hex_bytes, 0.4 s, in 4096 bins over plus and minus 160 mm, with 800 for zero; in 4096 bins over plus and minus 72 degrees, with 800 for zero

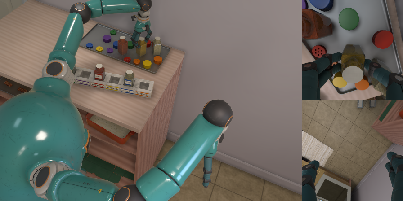R 211 797 450, 0 100 0, -20 0 98, 126, tips 0 -75 146, 12 74 147, -12 74 147. L 29 992 1246, 0 100 -1, 77 0 63, 38, tips 0 28 145, 12 -27 146, -12 -27 146. Base. Camera 1947, 6 76 65, 100 -8 0

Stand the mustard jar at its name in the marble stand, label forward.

8008008008008008000008008008008008008008008008007836FA66580280094BD1C800800800800800800800800800800800800
